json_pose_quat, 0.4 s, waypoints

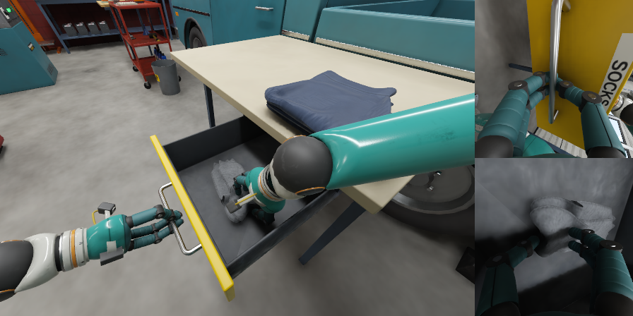R 395 -89 665, 36 15 -92, 85 34 39, 45, tips 0 -32 145, 12 30 147, -12 31 146. L 380 86 674, 34 -85 -40, 15 -37 92, 0, tips 0 4 144, 12 -2 145, -12 -2 145. Base. Head -11 46. Camera 188 -17 1039, 68 -14 -72, -20 -98 0
{"right": {"position": [0.395, -0.089, 0.665], "rotation": [0.110, 0.548, 0.812, 0.166], "gripper": 0.045, "thumb": [0.000, -0.032, 0.145], "index": [0.012, 0.030, 0.147], "middle": [-0.012, 0.031, 0.146]}, "left": {"position": [0.380, 0.086, 0.674], "rotation": [0.538, 0.822, 0.156, 0.102], "gripper": 0.000, "thumb": [0.000, 0.004, 0.144], "index": [0.012, -0.002, 0.145], "middle": [-0.012, -0.002, 0.145]}, "base": [0.000, 0.000, 0.000], "head": [-0.200, 0.798]}

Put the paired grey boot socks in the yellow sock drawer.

{"right": {"position": [0.395, -0.089, 0.669], "rotation": [0.106, 0.549, 0.814, 0.156], "gripper": 0.023, "thumb": [0.000, -0.020, 0.143], "index": [0.012, 0.021, 0.145], "middle": [-0.012, 0.021, 0.145]}, "left": {"position": [0.379, 0.092, 0.674], "rotation": [0.534, 0.824, 0.159, 0.103], "gripper": 0.001, "thumb": [0.000, -0.017, 0.131], "index": [0.012, 0.018, 0.133], "middle": [-0.012, 0.020, 0.132]}}
